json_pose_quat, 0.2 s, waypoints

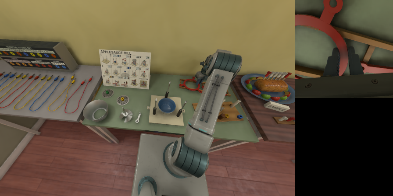R 659 -217 23, 0 1 -100, 26 -97 -1, 14. Base. Camera -4 159 651, 58 7 -81, 12 -99 0
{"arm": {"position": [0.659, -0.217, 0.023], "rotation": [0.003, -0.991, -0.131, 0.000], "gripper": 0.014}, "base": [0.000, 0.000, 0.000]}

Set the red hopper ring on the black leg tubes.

{"arm": {"position": [0.659, -0.217, 0.031], "rotation": [0.003, -0.991, -0.132, 0.000], "gripper": 0.000}}
